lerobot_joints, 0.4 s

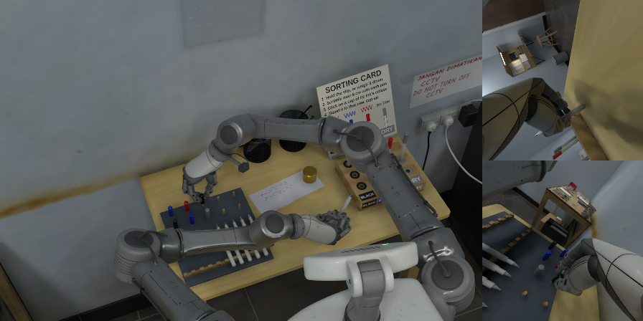R joints 94 23 -97 55 -40 48 124, 679 136 54, 1 0 -100, 6 100 0, 7, tips 17 39 135, 26 62 136, 7 61 135, -11 44 71. L joints 75 37 -93 111 -36 0 22, 476 -178 52, 57 -77 -30, 82 54 17, 4, tips 17 -41 134, 26 -61 135, 9 -61 136, -10 -40 65. Torso joints 522. Base. Camera -451 394 1602, 60 -20 -77, -35 -94 -3
{"right_j1.pos": 94.3, "right_j2.pos": 22.9, "right_j3.pos": -97.1, "right_j4.pos": 54.8, "right_j5.pos": -40.2, "right_j6.pos": 48.3, "right_j7.pos": 124.4, "right_grip.pos": 6, "right_thumb_x.pos": 16.5, "right_thumb_y.pos": 38.9, "right_thumb_z.pos": 135.2, "right_index_x.pos": 25.8, "right_index_y.pos": 62.4, "right_index_z.pos": 135.8, "right_middle_x.pos": 6.7, "right_middle_y.pos": 61.1, "right_middle_z.pos": 135.5, "right_ring_x.pos": -10.8, "right_ring_y.pos": 43.6, "right_ring_z.pos": 71.0, "left_j1.pos": 75.1, "left_j2.pos": 37.1, "left_j3.pos": -93.4, "left_j4.pos": 111.0, "left_j5.pos": -36.3, "left_j6.pos": 0.4, "left_j7.pos": 22.0, "left_grip.pos": 4, "left_thumb_x.pos": 17.0, "left_thumb_y.pos": -40.9, "left_thumb_z.pos": 133.6, "left_index_x.pos": 26.1, "left_index_y.pos": -60.6, "left_index_z.pos": 135.4, "left_middle_x.pos": 8.8, "left_middle_y.pos": -61.4, "left_middle_z.pos": 135.8, "left_ring_x.pos": -10.4, "left_ring_y.pos": -40.0, "left_ring_z.pos": 64.6, "t1.pos": 522.0, "forward.pos": 0.0, "left.pos": 0.0, "turn_left.pos": 0.0}

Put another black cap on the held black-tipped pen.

{"right_j1.pos": 95.8, "right_j2.pos": 35.1, "right_j3.pos": -94.7, "right_j4.pos": 67.4, "right_j5.pos": -40.4, "right_j6.pos": 48.3, "right_j7.pos": 126.4, "right_grip.pos": 0, "right_thumb_x.pos": 18.6, "right_thumb_y.pos": 54.6, "right_thumb_z.pos": 129.5, "right_index_x.pos": 23.7, "right_index_y.pos": 52.8, "right_index_z.pos": 132.2, "right_middle_x.pos": 6.2, "right_middle_y.pos": 54.1, "right_middle_z.pos": 131.9, "right_ring_x.pos": -10.8, "right_ring_y.pos": 43.6, "right_ring_z.pos": 66.3, "left_j1.pos": 75.2, "left_j2.pos": 37.1, "left_j3.pos": -93.4, "left_j4.pos": 111.0, "left_j5.pos": -36.3, "left_j6.pos": 0.4, "left_j7.pos": 22.1, "left_grip.pos": 0, "left_thumb_x.pos": 18.1, "left_thumb_y.pos": -69.2, "left_thumb_z.pos": 120.5, "left_index_x.pos": 22.3, "left_index_y.pos": -45.1, "left_index_z.pos": 128.2, "left_middle_x.pos": 5.3, "left_middle_y.pos": -46.2, "left_middle_z.pos": 127.7, "left_ring_x.pos": -10.4, "left_ring_y.pos": -40.7, "left_ring_z.pos": 64.1, "t1.pos": 522.0, "forward.pos": 0.0, "left.pos": 0.0, "turn_left.pos": 0.0}
